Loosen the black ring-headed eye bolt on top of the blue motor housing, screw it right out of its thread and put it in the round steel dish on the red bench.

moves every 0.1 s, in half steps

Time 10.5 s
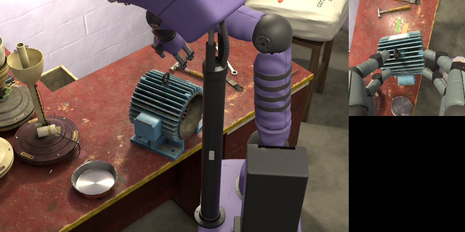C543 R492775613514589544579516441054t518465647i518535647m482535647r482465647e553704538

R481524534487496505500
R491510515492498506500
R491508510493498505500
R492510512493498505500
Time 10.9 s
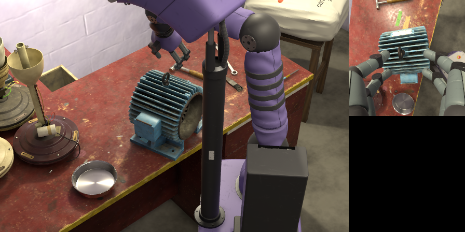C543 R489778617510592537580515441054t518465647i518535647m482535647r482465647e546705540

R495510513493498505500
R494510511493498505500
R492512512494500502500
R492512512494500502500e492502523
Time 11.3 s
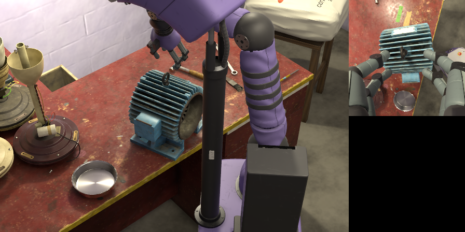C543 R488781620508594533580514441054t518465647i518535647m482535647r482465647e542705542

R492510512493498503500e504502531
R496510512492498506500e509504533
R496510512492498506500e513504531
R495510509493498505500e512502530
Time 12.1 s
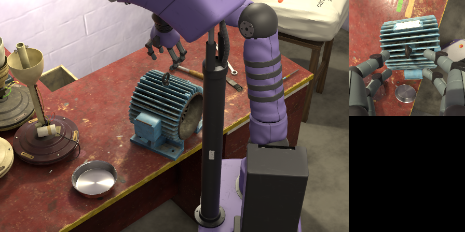C543 R486786624500598522580513442054t518465647i518535647m482535647r482465647e546707556

R496512510492498506500e513508531
R495516513487498510500e521510545
R497516514486498512500e527512549
R499510509489498509500e523510536
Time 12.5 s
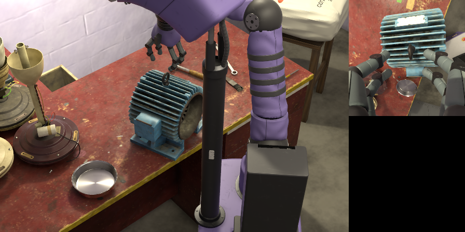C543 R485789627493599513580513442054t518465647i518535647m482535647r482465647e550709565

R499506503493498505500e515508520
hold
R500500500
hold
hold
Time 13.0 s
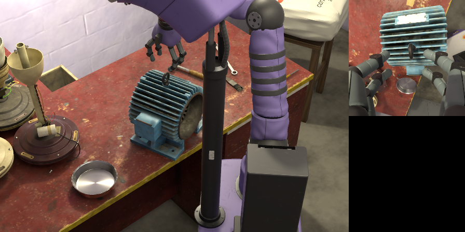C543 R484789627492599511581513442054t518465647i518535647m482535647r482465647e552710567

R500510500497498499500t500505500i500495500m500495500r500505500
R499522498496496495500t500510500i500490500m500490500r500510500e504510524
R499534498493494494500t500512500i500488500m500488500r500512500e504518542
R500542500491494493500t500504499i500495499m500495499r500506499e504524552
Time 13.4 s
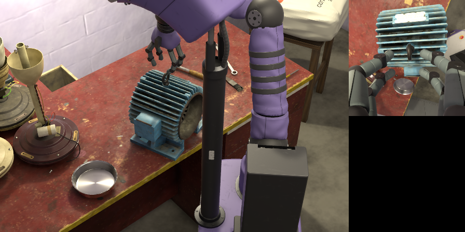C543 R484794626494600508583509444038t518474647i518528647m482528647r482472647e553712572

R501544502490494491500t500516495i500478493m500478493r500522493e503530559
R500544500490494491500t500503500i500496500m500496500r500504500e502532558
R500540500493496494500t500509497i500487496m500487496r500513496e504528546
R500534500t500518492i500475488m500475488r500525488e501518530
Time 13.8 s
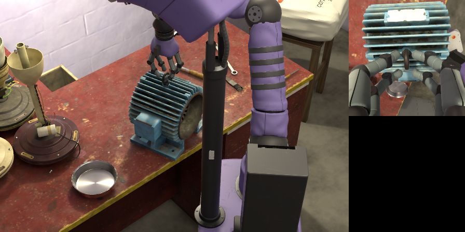C543 R485802626499600501585501447018t518482645i518516644m482516644r482484644e553719584

R500524500t500497502i500505502m500505502r500495502
R499514498t500491504r500487505
Rt500487505i500516506m500516506r500484506
Rt500494501i500508502m500508502r500492502
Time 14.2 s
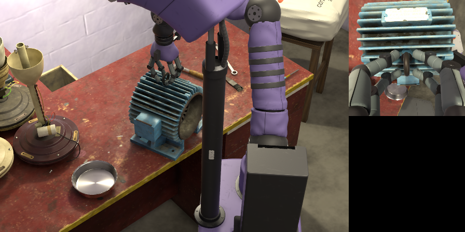C543 R484807626500600500585500447024t518480646i518519646m482519646r482480646e553720586

Rt500499500i500502500m500502500r500498500
Ri500499500m500499500r500501500
Rt500503500i500497500m500497500r500504500
R501498502t500505500i500495500m500495500r500505500
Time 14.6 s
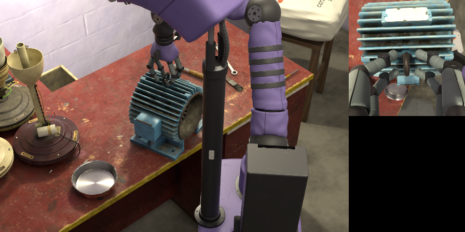C543 R484807626500600500585500447026t518479646i518521647m482521647r482478647e553720586

R501496502498498501500t500505500i500495500m500495500r500506500
Rt500505500i500495500m500495500r500506500
Rt500505500i500495500m500495500r500506500
Rt500505500i500495500m500495500r500506500
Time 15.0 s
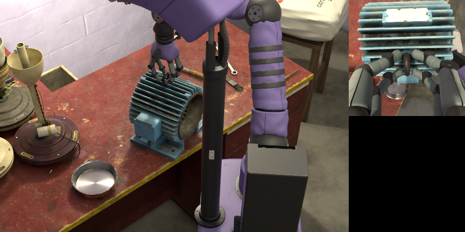C543 R484807626500600500585500448014t518485647i518516647m482515647r482485647e554720586

Rt500505500i500495500m500495500r500506500
Rt500505500i500495500m500495500r500506500
Rt500505500i500495500m500495500r500506500
Rt500501499i500498499m500498499r500503498
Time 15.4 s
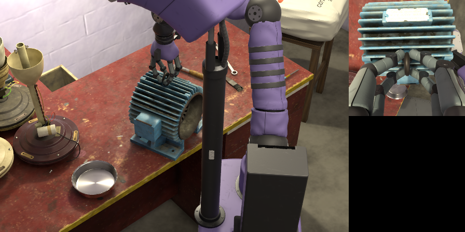C543 R484807626499600500586500448005t518490647i518511648m482511647r482490648e554720586

Rt500511494i500483492m500483492r500518491
Rt500521487i500469481m500469481r500531480
R502500499500498500500t500528483i500461473m500462473r500539472
R502498499500488500500i500463474m500463474
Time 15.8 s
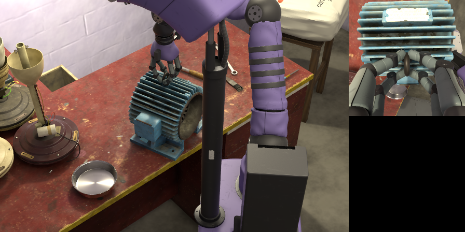C543 R484807626500600500586500450002t519492645i518509646m482509645r482491646e554720587

R502498499502476499500t499526484m500464475
R500498500502464499500m500465476
R502498499500452500500t499524485r500539473
R502498499500442500500
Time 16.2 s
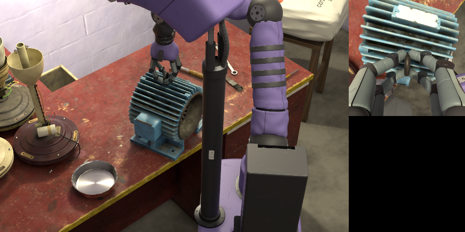C543 R484807626500600500598500478002t519493645i518510646m482508645r482491646e555722588

R500498500500432500500
R500498500500428500500
R501498502500430500500
R500498500500436500500
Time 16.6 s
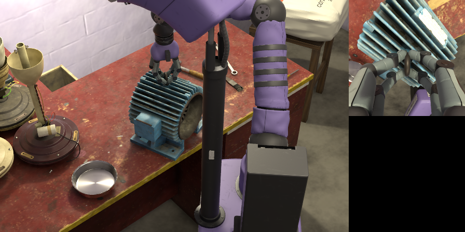C543 R484807626500600500595500530002t519493645i518510646m482508645r482491646e558725593

R500498500500446500500
R500498500500468500500
hold
hold
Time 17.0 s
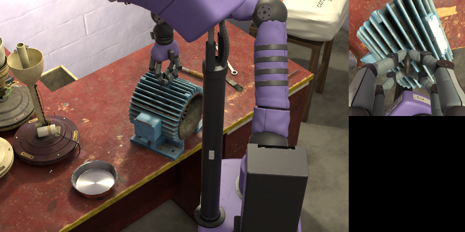C543 R484807626500600500588500548002t519493645i518510646m482508645r482491646e560727596

Rt500507495i500480488m500483490r500521488
Rt500489498i500507499m500507499r500493499
Rt500491496i500507499
R500496500t500491496i500507499m500507499r500493499
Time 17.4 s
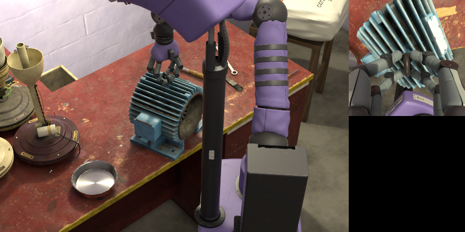C543 R484807626500600500588500548014t519484642i518514645m482513644r482487645e560727596

Rt500489500i500509500m500507499r500491500
Rt500492503i500511501m500511501r500489501
Rt500496505i500508502m500509502r500492502
hold
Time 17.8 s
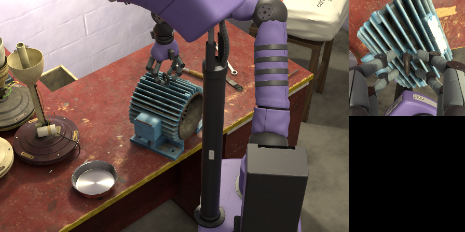C543 R485807626500600500588500548033t519475645i518524646m482524645r482477646e560727595

hold
Rm500500501
R500500500t499500500
hold
Rt500497500i500503500m500503500r500497500
R499500498t500491500i500508500m500509500r500491500
R498500494t500486500i500514500m500514500r500486500
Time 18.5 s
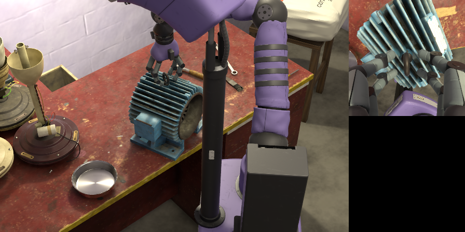C543 R484807626500600500588500548039t519473646i518527646m482527647r482473647e560727596

R495498489t500483500i500517500m500517500r500483500
R492496486t500482500i500518500m500518500r500482500
R491496482t500482500i500519500m500519500r500481500
R488498477t500482500i500519500m500519500r500481500
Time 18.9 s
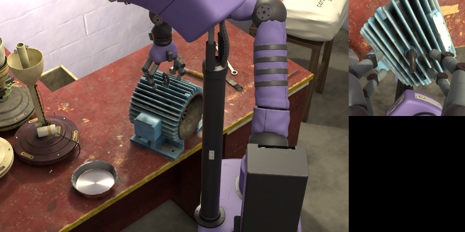C543 R483806623500600500588500548081t518451647i518548647m482548647r482452647e559726595

R486498476t500482500i500519500m500519500r500481500
R482498477t500487500i500514500m500514499r500486499
R482498482
R483498485
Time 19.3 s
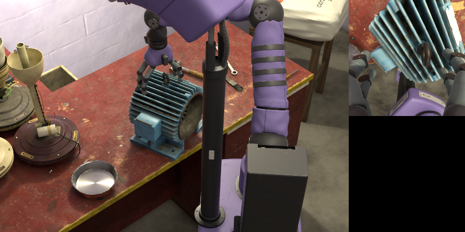C543 R479806619500600500588500548119t518433647i518567647m482567647r482434647e556725594

R490498491
Rm500501500
hold
hold
Rm500494500
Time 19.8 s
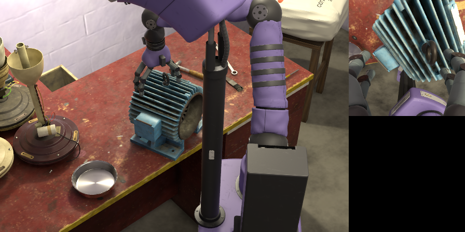C543 R478806618500600500588500548120t518432647i518568647m482568646r482433646e555725593

Rm500483503
Rm500483503
R500500500m500483502
Rm500483501
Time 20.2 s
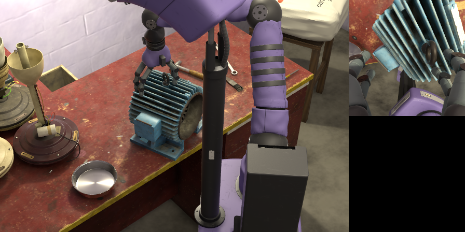C543 R478806618500600500588500548120t518432647i518568647m482551649r482433646e555725594

Rm500483500
Rm500483499
Rm500485498
Rm500489498
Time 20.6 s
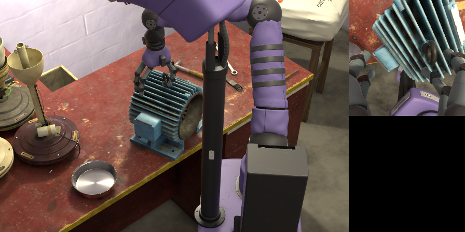C543 R478806618500600500588500548120t518432647i518568647m482533649r482433646e555725594

hold
hold
hold
R492500501
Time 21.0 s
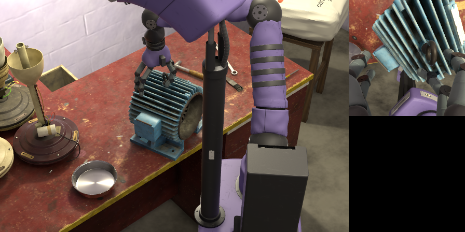C543 R478806618500600500588500548120t518432647i518568647m482525647r482433646e555725594

R482500503
R473500507500498500500
R466500507
R464498496
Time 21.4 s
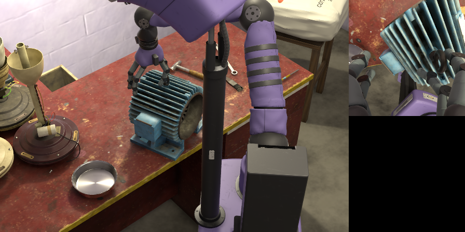C543 R472806619500600500587500549120t518432647i518568647m482525647r482433646e551728596

R467498483
R478498472
R493500466
R509498464
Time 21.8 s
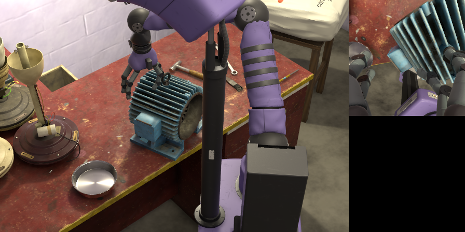C543 R468806613500600500587500549121t518432647i518569646m482525647r482433646e547728595

R522498469
R531498485
R536500498
R532500515
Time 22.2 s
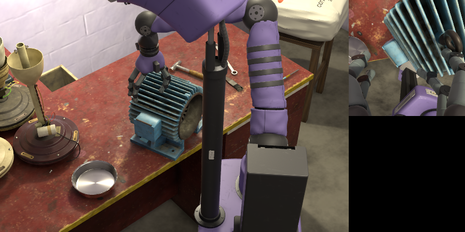C543 R473806610500600500587500549117t518432647i518565648m482525647r482433646e552724592

R525498529
R510500535
R493500535
R477498529
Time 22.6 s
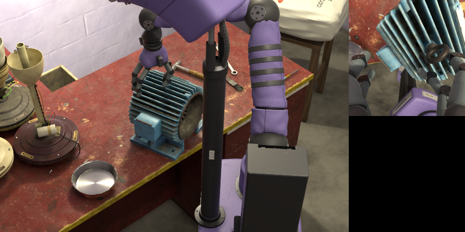C543 R475806617500600500587500549120t518432647i518568647m482525647r482433646e554726594

R468500517
R465500499
R468498485
R478498472
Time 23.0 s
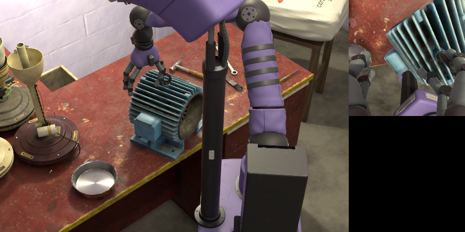C543 R468805617500600500587500549123t518432647i518571646m482525647r482433646e548729596

R490498465
R504498464
R520500470
R532500483
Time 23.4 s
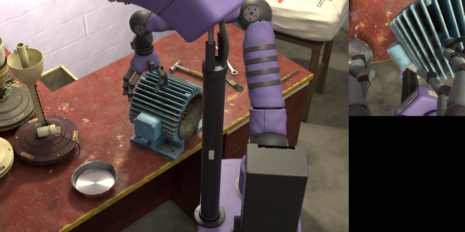C543 R470805610500600500587500549118t518432647i518567647m482525647r482433646e549726593

R537498495
R533498512
R526500526
R512500534
